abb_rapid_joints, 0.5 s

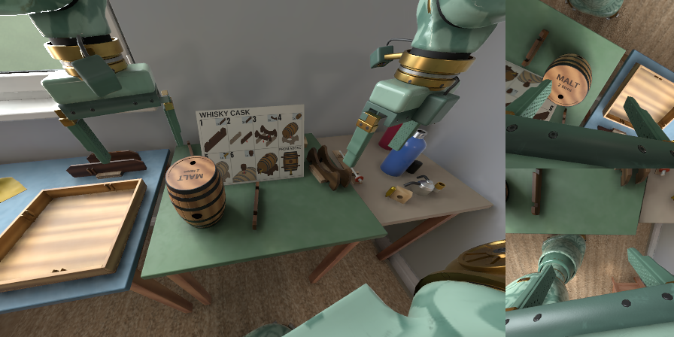R joints 27 137 0 132 164 -90 54, 305 -340 1119, 0 0 -100, 0 -100 0, 110. L joints 132 18 -98 90 158 -114 108, 467 51 1132, 0 0 -100, 0 100 0, 110. Torso joints 275. Base. Head -23 44. Camera 167 -33 1313, 66 -28 -70, -39 -92 0
T_ROB_R: MoveAbsJ [27.1,136.9,-0.4,132.0,163.8,-89.7,54.3], vmax, fine, tool0;
T_ROB_R: g_MoveTo 110.0;
T_ROB_L: MoveAbsJ [131.9,18.4,-97.7,89.6,157.6,-114.0,107.7], vmax, fine, tool0;
T_ROB_L: g_MoveTo 110.0;
Set_torso [274.5];
Set_base [0.0,0.0,0.0];
Set_head [-23.2,44.2];

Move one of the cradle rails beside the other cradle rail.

T_ROB_R: MoveAbsJ [27.3,136.9,-0.5,132.1,163.9,-89.7,54.3], vmax, fine, tool0;
T_ROB_L: MoveAbsJ [132.0,18.4,-97.6,89.8,157.6,-113.9,107.8], vmax, fine, tool0;
Set_base [62.0,-27.7,-3.1];
